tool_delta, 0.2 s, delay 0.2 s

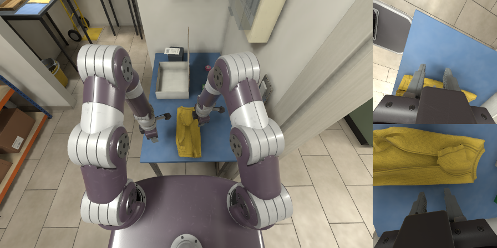R 69 720 469, -5 98 21, -25 -22 94, 39. L -162 711 370, 1 100 5, -25 -5 97, 39. Base. Head 0 58. Camera 829, 0 85 53, 100 0 0

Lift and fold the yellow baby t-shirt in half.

R502498498500500500500 L502498499500500500501 B512491509
